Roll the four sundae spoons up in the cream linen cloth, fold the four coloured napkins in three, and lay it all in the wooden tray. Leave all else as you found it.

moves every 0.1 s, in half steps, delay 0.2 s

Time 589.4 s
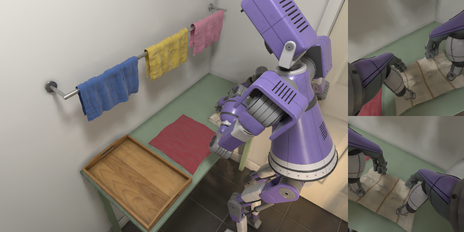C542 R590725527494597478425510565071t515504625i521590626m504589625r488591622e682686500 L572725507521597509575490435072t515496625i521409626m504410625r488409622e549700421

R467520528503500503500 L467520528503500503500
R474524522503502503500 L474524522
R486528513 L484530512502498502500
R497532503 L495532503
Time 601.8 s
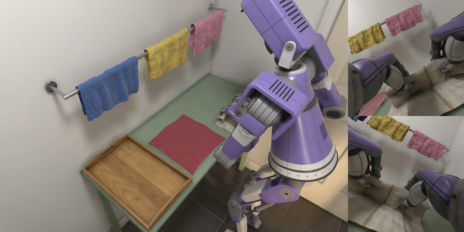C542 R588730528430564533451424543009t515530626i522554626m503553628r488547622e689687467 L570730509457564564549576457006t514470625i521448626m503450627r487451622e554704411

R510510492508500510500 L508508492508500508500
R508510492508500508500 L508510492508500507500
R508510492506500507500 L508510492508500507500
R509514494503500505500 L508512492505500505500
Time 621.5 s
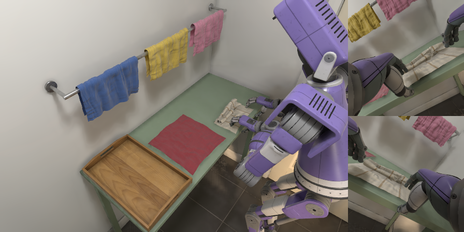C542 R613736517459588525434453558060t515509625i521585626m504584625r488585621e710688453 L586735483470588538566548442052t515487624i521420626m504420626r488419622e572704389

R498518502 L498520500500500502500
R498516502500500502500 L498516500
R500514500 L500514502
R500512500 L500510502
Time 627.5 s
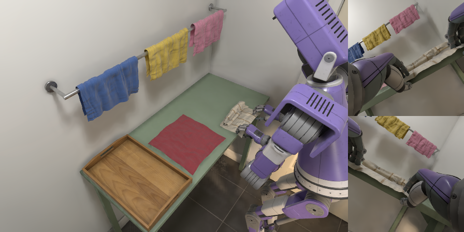C542 R619742513441570540447429546016t515532624i521563625m504563625r487564621e708688442 L591742479452571552553571454018t515469624i521436625m504436625r487437622e579706388

R497494503t500503500i500495500r500496500 L497496503t500496500i500504500r500505500
R497496503t500504500i500495500m500495500r500496500 L498496502t500496500i500504500m500499500r500505500
R498498502t500504500i500495500m500495500r500496500 Lt500496500i500505500r500505500
Rt500504500i500495500m500495500r500496500 Lt500496500i500505500r500505500
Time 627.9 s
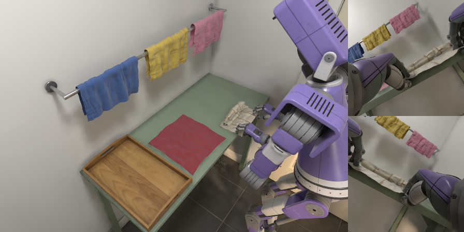C542 R618741513441570540447429546006t515536624i521557625m504558625r487559621e708688442 L590741480452571552553571454011t515464624i521441625m504435625r487443622e578705388

Rt500504500i500495500m500495500r500496500 L500500500t500496500i500505500r500505500
Rt500505500i500494499m500494499r500495500 Lt500496500i500505500r500505500
R500502500t500500499i500494498m500493499r500495500 Lt500494500i500506499r500505499
Rt500507498m500496498r500494500 Li500507498
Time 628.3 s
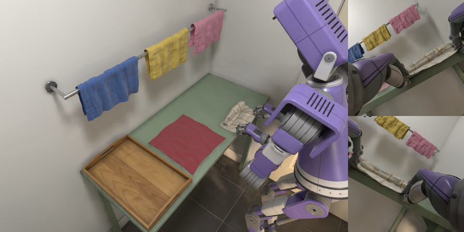C542 R618740513441570540447429546000t515539625i521553626m504555626r487554621e708688442 L590741480452570553553571454006t515461625i521446626m504434625r487448622e578705388

Rt501511496i499493497m500496497 Lt500493497i499505498m500501500r501498499
Ri499494498 Lt501490496i499507498m500503500r501498499
Lr501499499
Lt501490497
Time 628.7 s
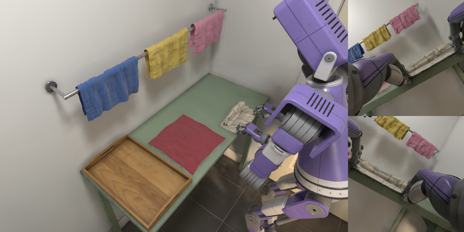C542 R618740513441570540447429546000t515539625i521551626m504552625r487549622e708688442 L590740480452570553553571454004t515460625i522447626m504435625r487448622e578705388

Rt501510497
hold
R500502500498500498500 L498498500498500498500
R500500502495500497500 L498492502
R500494502495500495500 L497484503497500497500e488496503
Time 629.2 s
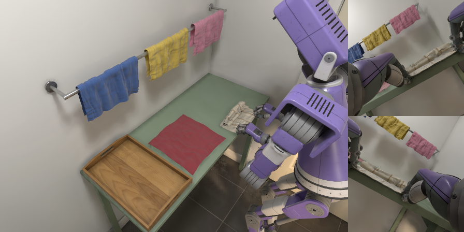C542 R618740513441570540447429546000t515539625i521551626m504552625r487549622e708688442 L590740480452571552554571454002t514459625i522447626m504437625r488448621e578705388

R498486502493500495500 L497478503494500493500
R495478505492500493500 L495474503492500492500t501489497i498508497
R493476506490500490500t501511496i499493497m500498499r500499500 L493472506492500490500t502488496i498509496m500501499
R492474508489500488500t501512496i499492497 L492472508491500488500t502487495i499510496r500501500
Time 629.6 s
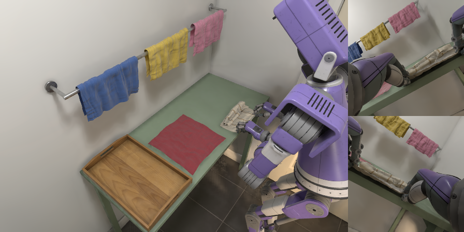C542 R618738514443574537444433549000t515540625i521551626m504551625r487547622e710687443 L589737480455574550556567451001t514458625i522447626m504437625r488448621e576705388

R490474510491500488500t501513496i499491497m500498500r500499499 L488476511490500490500t502487495i499512496m500501499
R486474511491500488500t501514495m500497499 L486478513490500490500t502487495m500501500
R484474512490500490500t501515495i499489496r501499500 L485476514491500488500t503486495i498513495m500501500r500501499
R483476514490500490500t502517494 L483476514491500488500
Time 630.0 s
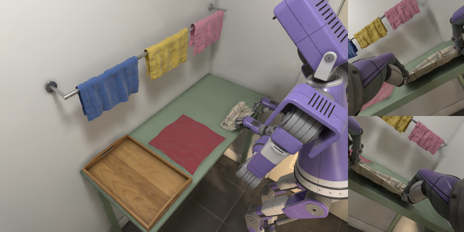C542 R616733515450581531438442553000t515540625i521552626m504550625r487546621e712686446 L587732482461581544561558446000t513455624i522446627m504438624r488449621e574704388

R481478516489500488500 L481478516490500490500
R478478519489500488500 L480480519490500490500t505489496e484492520
R478482521491500488500 L478482519491500488500e482492522
R476484522491500488500 L476484520491500488500e484492520
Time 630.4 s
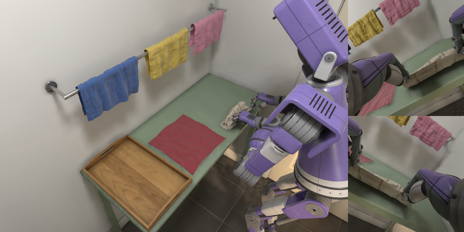C542 R612728518458587524434452558000t515541625i521551626m504550624r488545621e712686453 L584727485469587538566549442000t511453623i521447626m504438624r488450620e572703390

R476488522489500488500 L476488520489500488500
R474490522490500490500 L476490522490500490500
R474492522492500490500 L476494522492500490500
R477494517492500492500 L477496517494500491500
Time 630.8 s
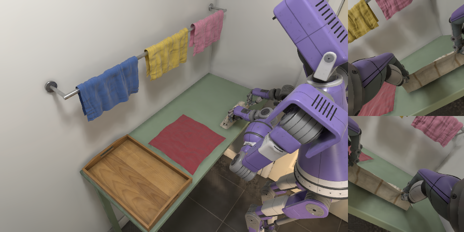C542 R607725523466592518430462561000t515541625i521552626m504550624r488545621e708688464 L579724489477592531570538439000t511453623i521447626m504438624r488450620e568702394

R483496514494500493500 L481496514494500491500
R488500511495500495500 L488498511495500495500
R493500508497500497500 L493500508
L497500503
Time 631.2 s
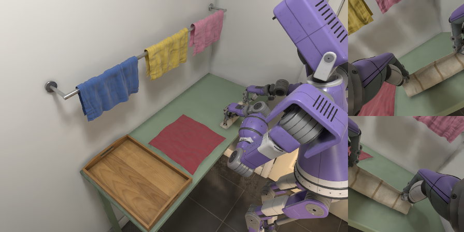C542 R603724526471595513428470563000t515541625i521552626m504550624r488545621e703690473 L575723493483595526572530437000t511453623i521447626m504438624r488450620e567700398

L498500500500500498500
R500500500
hold
hold
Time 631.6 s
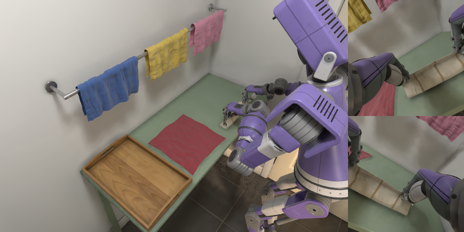C542 R603724527472595512428471563000t515541625i521552626m504550624r488545621e702690475 L574723493484595526572529437000t511453623i521447626m504438624r488450620e566700399

R498500500500500498500 L498500500
R495500503497500497500 L497500503498500498500
R492500508497500497500 L491502506495500497500
R488500511495500495500 L490502508495500495500
R484502512494500493500 L486502511494500493500
